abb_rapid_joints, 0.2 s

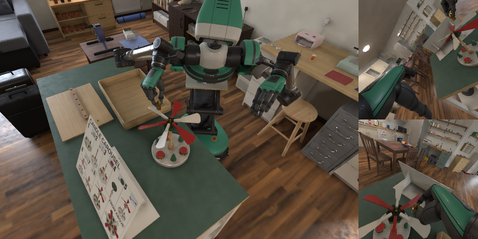R joints 117 64 -67 116 68 -99 88, 541 -255 300, 28 21 -94, 78 -62 9, 1, tips 15 36 123, 16 59 125, 7 45 62, -10 43 56, -22 42 51. L joints 79 38 -20 114 64 -90 1, 556 149 310, 42 -6 -90, -65 67 -35, 96, tips 15 12 123, 21 -106 124, 4 -106 125, -13 -107 122, -28 -104 102. Torso joints 152. Base. Camera 1109 -154 834, -67 -2 -74, -5 100 2
T_ROB_R: MoveAbsJ [117.4,64.4,-67.1,116.2,67.6,-98.8,87.9], vmax, fine, tool0;
T_ROB_R: g_MoveTo 0.6;
T_ROB_R: Set_thumb [15.3,36.4,123.5];
T_ROB_R: Set_index [15.8,58.9,124.7];
T_ROB_R: Set_middle [6.9,45.2,62.4];
T_ROB_R: Set_ring [-10.1,43.1,55.9];
T_ROB_R: Set_little [-21.7,41.6,51.0];
T_ROB_L: MoveAbsJ [78.8,38.5,-20.5,114.4,63.6,-90.1,0.8], vmax, fine, tool0;
T_ROB_L: g_MoveTo 96.0;
T_ROB_L: Set_thumb [15.0,12.0,123.1];
T_ROB_L: Set_index [21.1,-105.7,124.2];
T_ROB_L: Set_middle [4.0,-106.2,125.3];
T_ROB_L: Set_ring [-12.6,-106.9,121.5];
T_ROB_L: Set_little [-28.1,-104.4,102.2];
Set_torso [152.3];
Set_base [0.0,0.0,0.0];

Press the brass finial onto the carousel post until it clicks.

T_ROB_R: MoveAbsJ [116.8,60.6,-67.8,111.8,70.3,-93.6,84.9], vmax, fine, tool0;
T_ROB_R: g_MoveTo 0.0;
T_ROB_R: Set_thumb [19.6,65.2,109.5];
T_ROB_R: Set_index [22.0,29.3,109.9];
T_ROB_R: Set_middle [6.9,45.2,62.3];
T_ROB_R: Set_ring [-10.2,43.3,55.7];
T_ROB_R: Set_little [-21.1,40.8,51.8];
T_ROB_L: MoveAbsJ [78.7,38.5,-20.5,114.5,63.6,-90.1,0.8], vmax, fine, tool0;
T_ROB_L: Set_index [21.1,-105.6,124.2];
Set_base [-0.1,0.0,0.0];
